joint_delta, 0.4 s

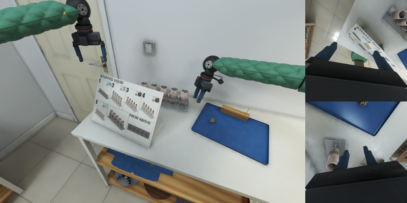R joints 91 51 -98 98 105 -80 -51, 782 -265 142, -17 21 -96, -98 -10 15, 44. L joints 105 50 -92 97 -79 98 -133, 806 299 375, 0 0 -100, 0 -100 0, 110. Torso joints 725. Base. Camera 151 0 635, 77 0 -63, 0 -100 0

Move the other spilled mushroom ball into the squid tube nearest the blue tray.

R463517521491556470312500 L499500499500499499500500 T502 B500500500
